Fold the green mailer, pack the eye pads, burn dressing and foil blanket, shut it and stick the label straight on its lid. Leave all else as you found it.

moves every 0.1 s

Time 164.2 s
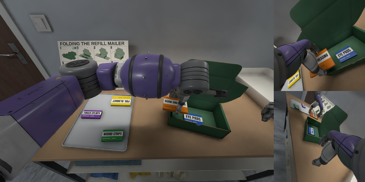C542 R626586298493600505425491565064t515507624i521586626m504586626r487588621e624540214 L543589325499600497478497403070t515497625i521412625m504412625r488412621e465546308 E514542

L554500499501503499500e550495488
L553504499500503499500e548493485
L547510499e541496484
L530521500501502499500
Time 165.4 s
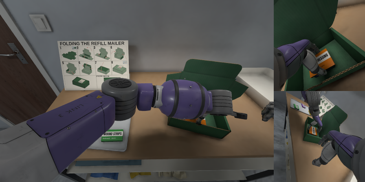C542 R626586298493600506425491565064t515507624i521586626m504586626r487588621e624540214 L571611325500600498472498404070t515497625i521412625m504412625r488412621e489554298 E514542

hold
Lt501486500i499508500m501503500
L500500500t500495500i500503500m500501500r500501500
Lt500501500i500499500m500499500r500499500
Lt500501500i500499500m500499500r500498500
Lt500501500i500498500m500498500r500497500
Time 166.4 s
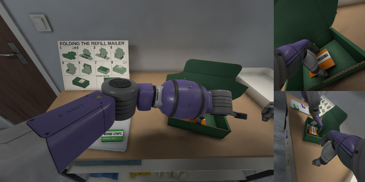C542 R626586298493600506425491565064t515507624i521586626m504586626r487588621e624540214 L571611325500600498472498404084t515504624i521404625m504404626r488404621e488554298 E514542

hold
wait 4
L500499500
L500494500
L500486500e500490503
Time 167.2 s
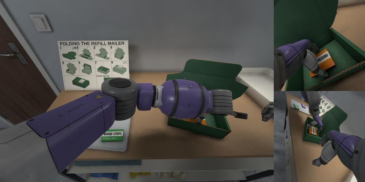C542 R626586298493600506425491565064t515507624i521586626m504586626r487588621e624540214 L571610325500600498472498404087t515504624i521402625m504402626r488402621e488554298 E514542

L500469500e500481505
L498455500e498474508
L487453504500499500500e489478511
L473463508500497501500e477483514
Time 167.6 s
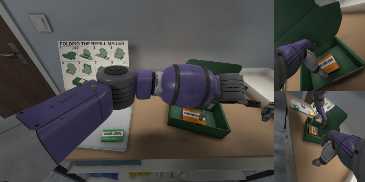C542 R626586298493600506425491565064t515507624i521586626m504586626r487588621e624540214 L569595325500600499473499404087t515504624i521402625m504402626r488402621e486546302 E514542

L460478512500496500500e465490516
L451492514499496500500e456497516
L447500515499495500500e452502514
L445502516499495501500e451501511
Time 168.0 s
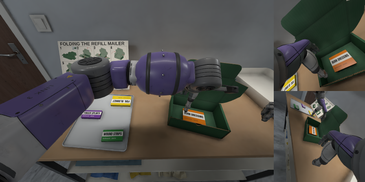C542 R626586298493600506425491565064t515507624i521586626m504586626r487588621e624540214 L553589330500600499478499402087t515504624i521402625m504402626r488402621e469544308 E514542

L446501515500495501500
L446500515500495501500
L446501515499495500500
L447501515499495500500e453499497
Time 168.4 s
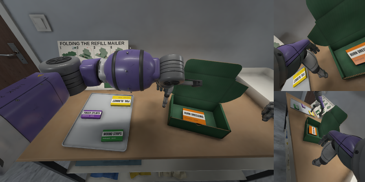C542 R626586298493600506425491565064t515507624i521586626m504586626r487588621e624540214 L528589336500600499486499401087t515504624i521402625m504402626r488402621e448544309 E514542

L447501515500495501500e453497494
L448501515500495501500e455497492
L448502515499495500500e456499489
L447503516500495500500e456499486
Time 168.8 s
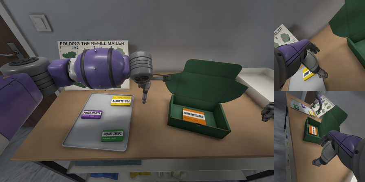C542 R626586298493600505425491565064t515507624i521586626m504586626r487588621e624540214 L506590342500600498493498400087t515504624i521402625m504402626r488402621e429543306 E514542

L448507517500496500500e460499484
L450515518500497501500
L453523520
L460525518
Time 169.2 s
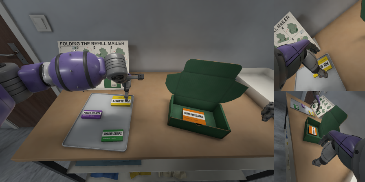C542 R626586298493600506425491565064t515507624i521586626m504586626r487588621e624540214 L488594348500600498497498400087t515504624i521402625m504402626r488402621e413545298 E514542

L474518512
hold
hold
hold
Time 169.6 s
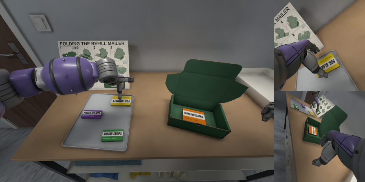C542 R626586298493600506425491565064t515507624i521586626m504586626r487588621e624540214 L479600352500600498497498400087t515504624i521402625m504402626r488402621e409546296 E514542

hold
L500514501t500497500i500503500m500502500r500503500
L500528501t500496501m500501500
L500532500499499500500t500490501i500505501m500502500e503509500
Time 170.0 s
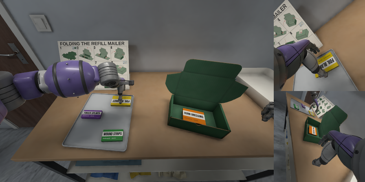C542 R626586298493600506425491565064t515507624i521586626m504586626r487588621e624540214 L479606352500600498497498400083t516502625i521404625m504403626r488404621e410549295 E514542

L500526500t499498500i500501500m500500499e503508500
L500518500t500495501i500503501m500502500e502507499
L500513500t500504499i500499499m500501500e501506499
L500506500
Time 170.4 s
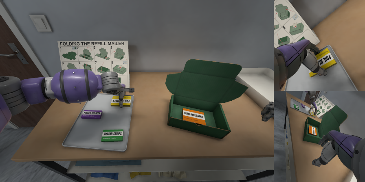C542 R626586298493600506425491565064t515507624i521586626m504586626r487588621e624540214 L479614353500600498498498400076t515497625i521407626m504406625r488405621e411551295 E514542

hold
Li500499500
Lt500501500i500499500
Lt500497500i500504500m500503500r500503500
Lt500494500i500505500m500505500r500506500
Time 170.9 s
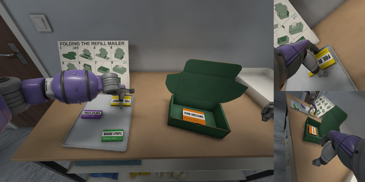C542 R626586298493600506425491565064t515507624i521586626m504586626r487588621e624540214 L479615352500600498498498400077t515500624i521408625m504407625r488406621e411552295 E514542

Li500506500
Lt500495500i500506500m500505500r500506500
Lt500495500i500506500m500505500r500506500
Lt500499500i500501500m500505500r500505500
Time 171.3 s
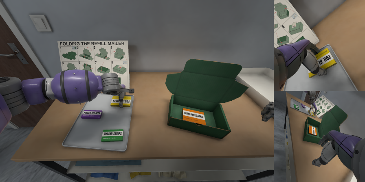C542 R626586298493600506425491565064t515507624i521586626m504586626r487588621e624540214 L479615352500600498498498400067t516496624i521414625m504413625r488413621e411552295 E514542

Lt500498500i500501500m499500500r500506500
Lt500491500i500504500m500500499r500501500
Lt500484500i500508500m500502500r500501500
Lt500480499i500509500m500504499r500501500
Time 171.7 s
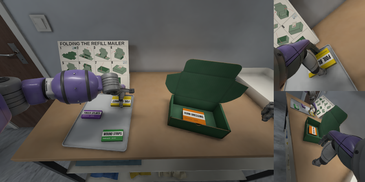C542 R626586298493600506425491565064t515507624i521586626m504586626r487588621e624540214 L479615352500600498498498400066t516494624i521414625m504413625r488414621e411552295 E514542

Lt500482500
Lt500482499i500511500m500506500
hold
hold
Lt499483499
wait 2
L500496500
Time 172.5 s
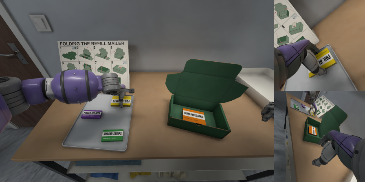C542 R626586298493600506425491565064t515507624i521586626m504586626r487588621e624540214 L479615352500600498498498400065t515493624i521414625m504414626r487414621e411552295 E514542

L500490500
L500476500
L500466500
L500473500
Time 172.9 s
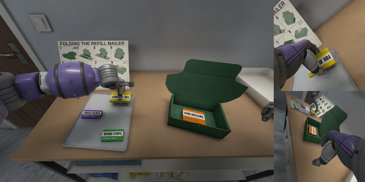C542 R626586298493600506425491565064t515507624i521586626m504586626r487588621e624540214 L479604352500600498498498400065t515494624i521414625m504414626r487414621e410548295 E514542

hold
L500499500500500500500
hold
L502497500
L512481497
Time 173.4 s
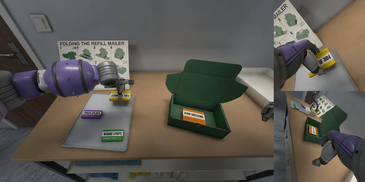C542 R626586298493600506425491565064t515507624i521586626m504586626r487588621e624540214 L479603352500600498498498400065t515494624i521414625m504414626r487414621e410547296 E514542

L525464493500501500500e515485512
L539463489500502500500e525485517
L547474486500503500500e533491518
L553486483500504500500e540497518
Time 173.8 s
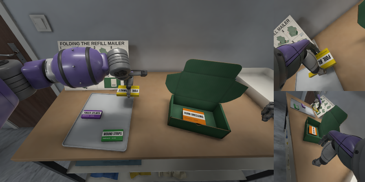C542 R626586298493600506425491565064t515507624i521586626m504586626r487588621e624540214 L493590348500600498496498400065t515493624i521414625m504414626r487414621e419543302 E514542

L556494483500505500500e544499517
L556500482500505500500e545502514
L555500482500505500500e547502511
L555500483500505500500e549502508
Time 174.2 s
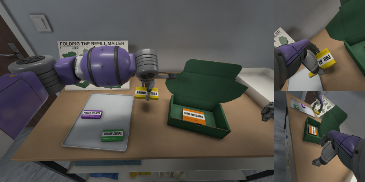C542 R626586298493600506425491565064t515507624i521586626m504586626r487588621e624540214 L516589341500600498489498401065t515493624i521414625m504414626r487414621e438543308 E514542

L557500482500505500500e551502505
L557500482500505499500e551500502
L556500482500505499500e551499498
L555500482500505500500e551500495
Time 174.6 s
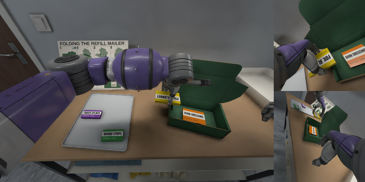C542 R626586298493600505425491565064t515507624i521586626m504586626r487588621e624540214 L537589335500600498483498402065t515493624i521414625m504414626r487414621e459543309 E514542

L555499482501505500500e551499491
L556501482501505500500e552499487
L554501483500505499500e549498484
L544512486500504499500
